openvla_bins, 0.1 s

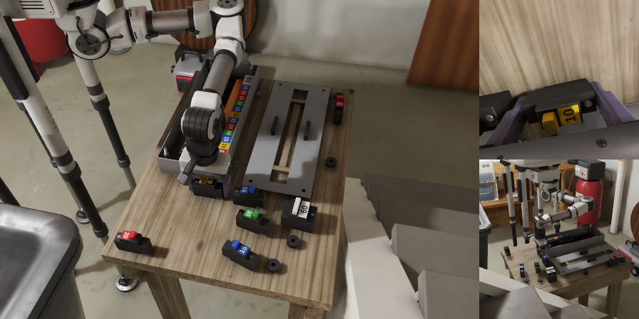R -77 73 1056, 4 66 75, -97 -16 19, 80. Base. Camera 856, -4 -67 -74

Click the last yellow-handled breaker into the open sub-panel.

128 129 128 128 128 128 152 128 128 128
